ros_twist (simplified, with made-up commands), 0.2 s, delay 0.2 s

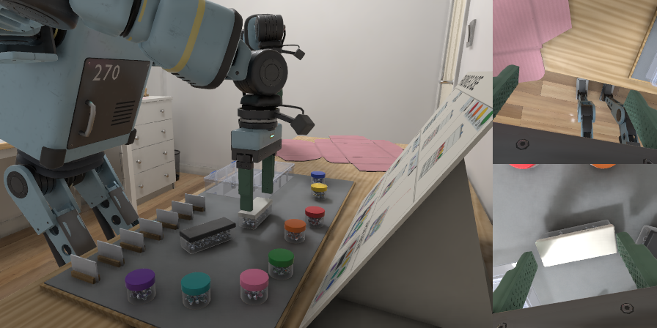R 552 -244 56, -1 0 -100, -13 -99 0, 83. L 474 205 177, 6 -1 -100, -14 -99 0, 110. Base. Camera 698 -790 265, -28 92 -26, 96 29 0

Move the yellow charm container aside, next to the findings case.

right_twist: {linear: {x: 0.127, y: 0.182, z: 0.014}, angular: {x: 0.00, y: 0.00, z: 0.00}}
right_gripper: {position: 0.054}
left_twist: {linear: {x: 0.000, y: 0.000, z: 0.000}, angular: {x: 0.00, y: 0.00, z: 0.00}}
left_gripper: {position: 0.110}
cmd_vel: {linear: {x: 0.000, y: 0.000}, angular: {z: 0.00}}
